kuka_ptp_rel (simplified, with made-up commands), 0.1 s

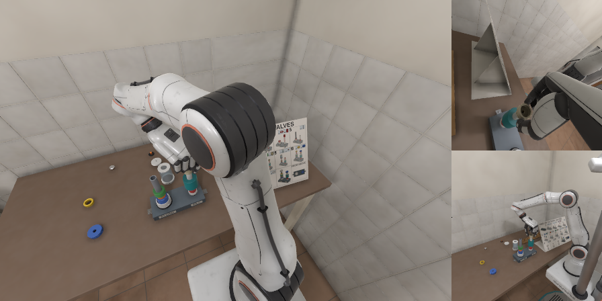R joints -21 16 96 -58 128 115, 472 86 206, 0 0 -100, -75 -67 0, 25, tips 21 35 176, 21 98 178, 10 63 90, -14 59 80, -31 60 73. Torso joints 519. Base. Camera 16 126 737, 64 -28 -71, -40 -92 0

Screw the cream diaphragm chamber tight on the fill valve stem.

PTP_REL {A1 -2.11, A2 -3.31, A3 4.13, A4 -1.20, A5 -6.68, A6 -4.93}
GRIP(28.8)
SET_middle({middle_x 0.0, middle_y -0.5, middle_z 3.9})
SET_ring({ring_x 0.1, ring_y -0.5, ring_z 3.2})
SET_little({little_x 0.8, little_y -2.0, little_z 1.9})
